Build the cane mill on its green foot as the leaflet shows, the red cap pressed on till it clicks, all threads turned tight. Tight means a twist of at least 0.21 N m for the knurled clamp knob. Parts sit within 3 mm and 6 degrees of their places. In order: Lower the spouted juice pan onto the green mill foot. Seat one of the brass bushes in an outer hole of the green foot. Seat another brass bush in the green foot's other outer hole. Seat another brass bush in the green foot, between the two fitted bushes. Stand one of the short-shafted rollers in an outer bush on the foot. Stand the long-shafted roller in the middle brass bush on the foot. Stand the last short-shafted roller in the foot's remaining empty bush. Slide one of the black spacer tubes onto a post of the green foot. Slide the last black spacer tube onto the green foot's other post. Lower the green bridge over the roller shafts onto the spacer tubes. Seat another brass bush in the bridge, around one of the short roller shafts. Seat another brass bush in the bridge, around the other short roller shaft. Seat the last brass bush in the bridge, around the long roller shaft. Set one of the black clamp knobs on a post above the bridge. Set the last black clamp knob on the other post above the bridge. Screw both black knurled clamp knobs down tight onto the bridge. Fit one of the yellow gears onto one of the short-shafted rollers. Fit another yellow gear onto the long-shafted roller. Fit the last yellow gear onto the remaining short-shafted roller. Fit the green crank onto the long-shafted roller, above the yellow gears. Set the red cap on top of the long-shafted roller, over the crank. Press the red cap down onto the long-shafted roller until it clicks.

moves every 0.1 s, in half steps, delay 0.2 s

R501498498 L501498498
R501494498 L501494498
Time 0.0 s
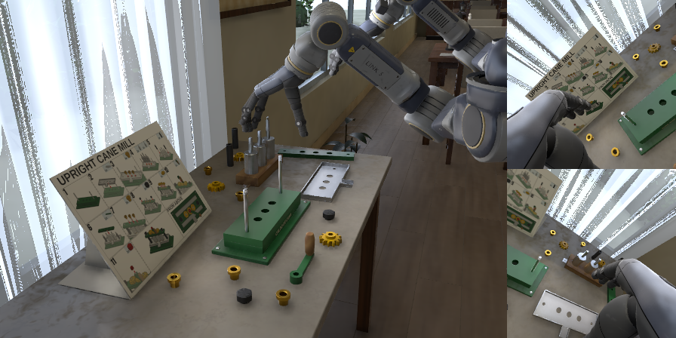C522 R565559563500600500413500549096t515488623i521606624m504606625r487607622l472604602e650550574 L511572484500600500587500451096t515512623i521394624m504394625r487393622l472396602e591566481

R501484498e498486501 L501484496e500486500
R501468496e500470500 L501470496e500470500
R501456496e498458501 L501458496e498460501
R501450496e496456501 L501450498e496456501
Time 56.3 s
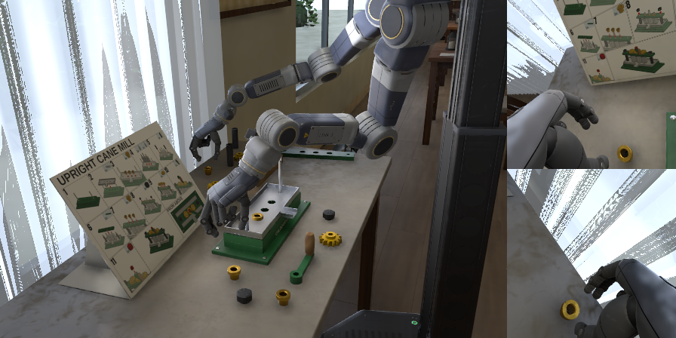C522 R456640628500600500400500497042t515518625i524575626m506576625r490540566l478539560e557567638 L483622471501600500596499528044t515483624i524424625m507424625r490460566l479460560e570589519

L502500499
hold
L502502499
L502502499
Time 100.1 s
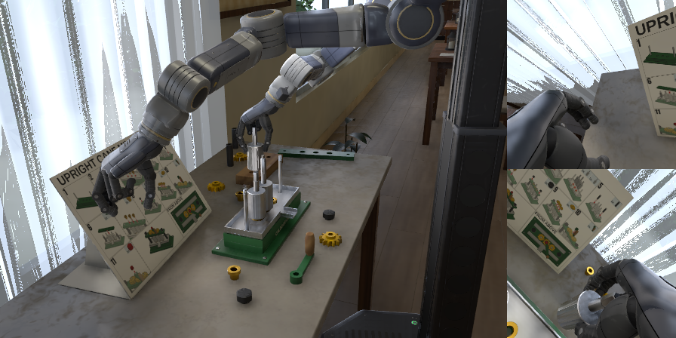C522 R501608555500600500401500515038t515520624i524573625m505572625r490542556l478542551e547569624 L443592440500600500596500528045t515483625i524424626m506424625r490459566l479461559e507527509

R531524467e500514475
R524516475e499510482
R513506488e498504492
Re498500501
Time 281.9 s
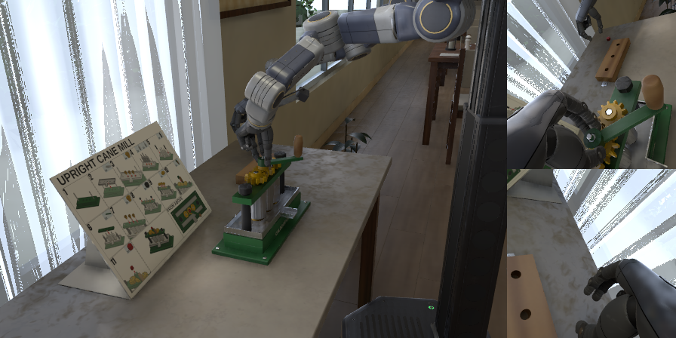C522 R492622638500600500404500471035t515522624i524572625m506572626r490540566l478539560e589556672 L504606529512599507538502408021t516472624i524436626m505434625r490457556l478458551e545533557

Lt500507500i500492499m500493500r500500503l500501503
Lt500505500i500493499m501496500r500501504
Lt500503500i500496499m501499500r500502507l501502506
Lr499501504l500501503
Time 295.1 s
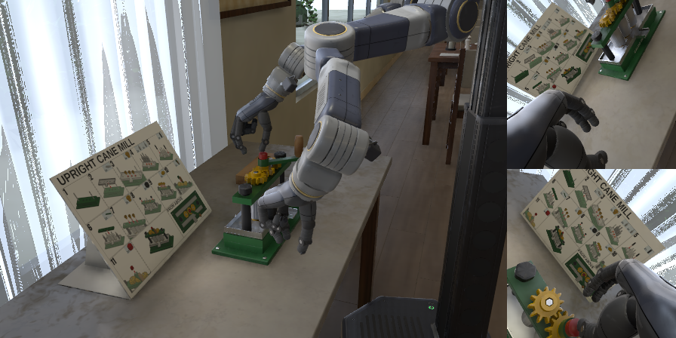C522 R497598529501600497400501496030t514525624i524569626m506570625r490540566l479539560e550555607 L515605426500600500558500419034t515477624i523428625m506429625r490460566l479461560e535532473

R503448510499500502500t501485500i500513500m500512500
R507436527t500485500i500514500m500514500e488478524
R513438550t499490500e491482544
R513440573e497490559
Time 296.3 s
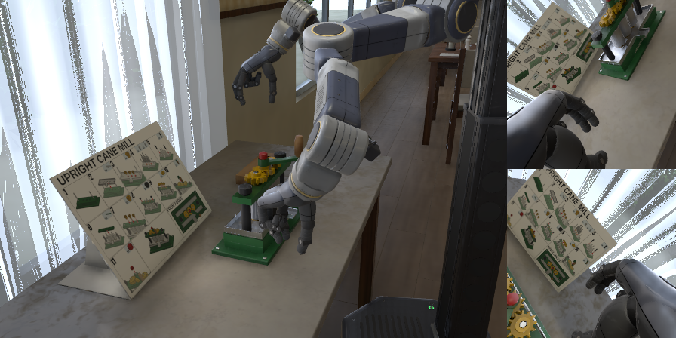C522 R501573554500600497400500496060t515509625i524584626m506584625r490540566l479539560e549551627 L515605426500600500558500419034t515477624i523428625m506429625r490460566l479461560e535532473

hold
hold
hold
hold
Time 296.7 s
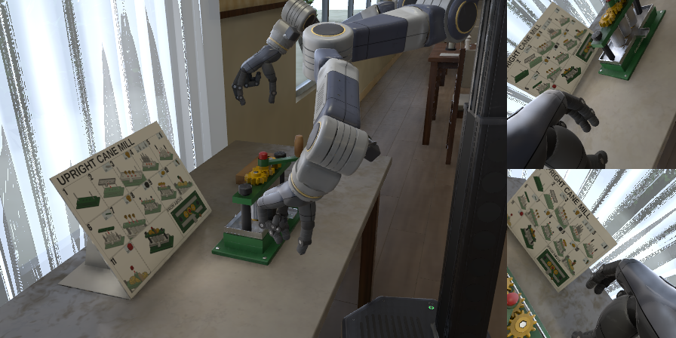C522 R501573554500600497400500496060t515509625i524584626m506584625r490540566l479539560e549551627 L514605426500600500558500419034t515477624i523428625m506429625r490460566l479461560e535532473

hold
hold
hold
hold
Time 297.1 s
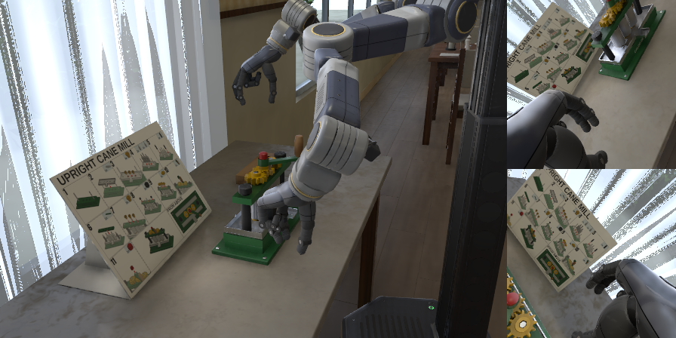C522 R501573554500600497400500496060t515509625i524584626m506584625r490540566l479539560e549551627 L514605426500600500558500419034t515477624i523428625m506429625r490460566l479461560e535532473

done
